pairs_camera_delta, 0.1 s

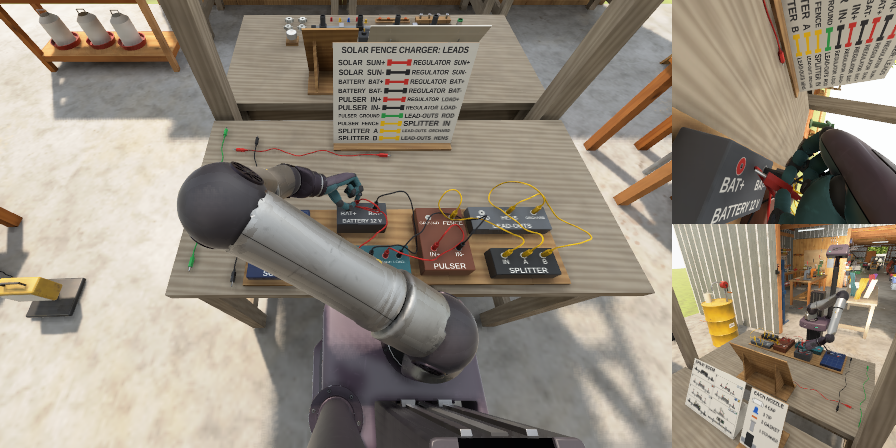R 65 -57 798, 68 64 36, 47 -76 45, 0, tips 18 36 106, 19 57 108, 7 45 63, -10 43 56, -22 42 51. Base. Head 0 62. Camera 1642, 0 -47 -88

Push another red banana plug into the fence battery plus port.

position x=+1 y=+6 z=+11 rotation rx=-0.1 ry=-0.3 rz=-0.1 thumb thumb_x=+4 thumb_y=+21 thumb_z=-14 index index_x=+5 index_y=-21 index_z=-17 middle middle_x=+0 middle_y=+0 middle_z=+0 ring ring_x=+0 ring_y=+0 ring_z=-1 little little_x=+0 little_y=+0 little_z=+0 | base forward=+0 left=+0 turn_left=+0.0
